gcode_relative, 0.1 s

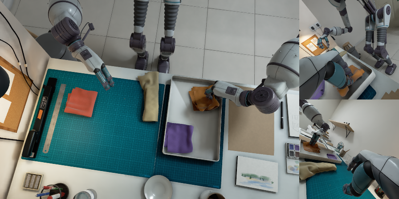R 542 -151 143, 36 35 -87, 62 61 50, 50, tips 21 23 153, 30 93 155, 6 93 155. L 511 339 55, -5 -17 -98, 30 94 -18, 0, tips 21 -46 154, 29 -66 156, 6 -64 155. Base. Camera 871 78 1038, -29 -3 -96, -14 99 1

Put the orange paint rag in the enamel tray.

T1 G91 G1 X0.0 Y0.0 Z0.0 A0.0 B0.0 C0.0 S50.3
